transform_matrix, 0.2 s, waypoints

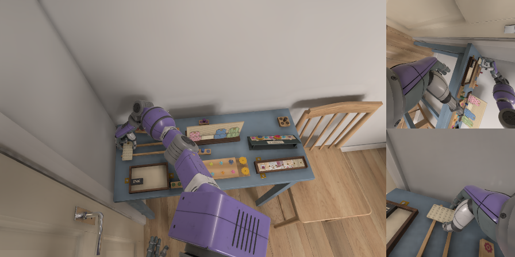R 504 -441 24, -15 40 -91, 93 37 0, 26, tips 15 18 124, 15 74 125, 6 44 74, -10 40 66. L 211 -111 64, 1 -99 14, -58 11 81, 96, tips 15 12 123, 21 -106 124, 4 -106 125, -13 -107 122. Base. Camera 89 -126 979, 14 -46 -88, -96 -29 0
right matrix: -0.332 0.931 -0.153 0.504 0.843 0.366 0.395 -0.441 0.424 0.003 -0.906 0.024; gripper: 0.026; thumb: 0.015 0.018 0.124; index: 0.015 0.074 0.125; middle: 0.006 0.044 0.074; ring: -0.010 0.040 0.066
left matrix: 0.818 -0.575 0.006 0.211 0.087 0.112 -0.990 -0.111 0.569 0.810 0.142 0.064; gripper: 0.096; thumb: 0.015 0.012 0.123; index: 0.021 -0.106 0.124; middle: 0.004 -0.106 0.125; ring: -0.013 -0.107 0.122
base: 0.000 0.000 0.000

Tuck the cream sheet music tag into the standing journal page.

right matrix: -0.333 0.931 -0.153 0.504 0.843 0.366 0.395 -0.441 0.423 0.003 -0.906 0.024; gripper: 0.020; thumb: 0.015 0.025 0.123; index: 0.016 0.066 0.124; middle: 0.006 0.043 0.073
